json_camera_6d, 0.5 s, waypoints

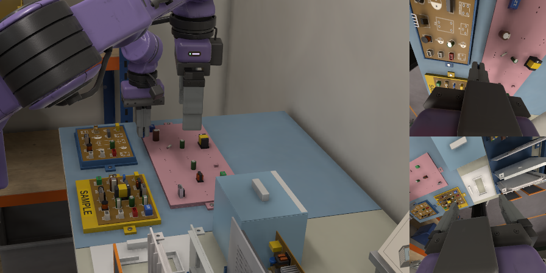R -24 -44 936, -4 90 44, 9 44 -89, 94. L -149 -15 1412, -4 90 44, 96 -9 26, 4. Base. Camera 1484, 4 -90 -44
{"right": {"position": [-0.024, -0.044, 0.936], "rotation": [0.995, 0.001, 0.101, 0.090, 0.439, -0.894], "gripper": 0.094}, "left": {"position": [-0.149, -0.015, 1.412], "rotation": [-0.271, -0.428, 0.862, 0.962, -0.086, 0.260], "gripper": 0.004}, "base": [0.000, 0.000, 0.000]}

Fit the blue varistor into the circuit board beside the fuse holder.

{"right": {"position": [-0.024, -0.044, 0.936], "rotation": [0.995, 0.000, 0.101, 0.090, 0.438, -0.894], "gripper": 0.094}, "left": {"position": [-0.248, -0.051, 1.509], "rotation": [-0.272, -0.431, 0.861, 0.961, -0.080, 0.263], "gripper": 0.000}, "base": [0.000, 0.000, 0.000]}
